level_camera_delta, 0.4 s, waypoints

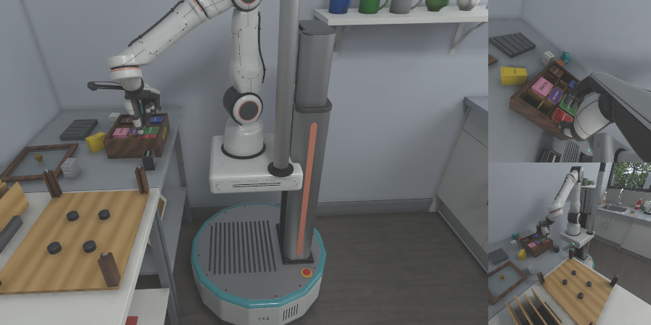R -384 547 1070, 0 100 0, -9 0 100, 45, tips 21 33 176, 34 100 178, 9 100 178, -14 57 88, -30 55 79. Base. Camera 1441, -1 55 83, 100 1 0

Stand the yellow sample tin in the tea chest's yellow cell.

R380487520500446499501t500500500i500500500m500500500r500500505l500499504 B500500500
